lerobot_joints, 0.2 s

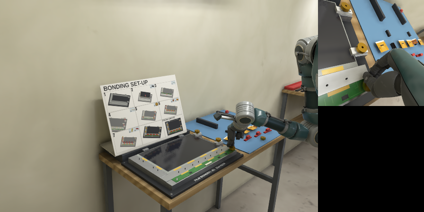R joints -13 -2 -5 124 -43 -113 86, 314 -244 45, 1 0 -100, -14 -99 0, 0, tips 27 53 117, 19 56 125, 5 57 124, -10 43 56, -22 42 51. Torso joints 784. Base. Camera 693 797 565, -5 -95 -30, -100 5 1
{"j1.pos": -13.0, "j2.pos": -1.8, "j3.pos": -4.9, "j4.pos": 124.2, "j5.pos": -43.4, "j6.pos": -112.9, "j7.pos": 85.9, "grip.pos": 0, "thumb_x.pos": 27.2, "thumb_y.pos": 53.5, "thumb_z.pos": 116.8, "index_x.pos": 18.8, "index_y.pos": 56.2, "index_z.pos": 124.8, "middle_x.pos": 4.9, "middle_y.pos": 57.4, "middle_z.pos": 123.5, "ring_x.pos": -10.1, "ring_y.pos": 43.0, "ring_z.pos": 56.0, "little_x.pos": -21.8, "little_y.pos": 41.6, "little_z.pos": 50.8, "t1.pos": 783.8, "forward.pos": 0.0, "left.pos": 0.0, "turn_left.pos": 0.0}

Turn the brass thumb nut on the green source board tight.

{"j1.pos": -13.3, "j2.pos": -2.1, "j3.pos": -5.6, "j4.pos": 124.4, "j5.pos": -43.4, "j6.pos": -113.5, "j7.pos": 85.6, "grip.pos": 0, "thumb_x.pos": 19.3, "thumb_y.pos": 47.0, "thumb_z.pos": 118.3, "index_x.pos": 21.8, "index_y.pos": 51.2, "index_z.pos": 121.8, "middle_x.pos": 5.9, "middle_y.pos": 55.4, "middle_z.pos": 121.6, "ring_x.pos": -10.1, "ring_y.pos": 42.0, "ring_z.pos": 59.0, "little_x.pos": -21.3, "little_y.pos": 40.1, "little_z.pos": 53.8, "t1.pos": 783.8, "forward.pos": 0.0, "left.pos": 0.0, "turn_left.pos": 0.0}
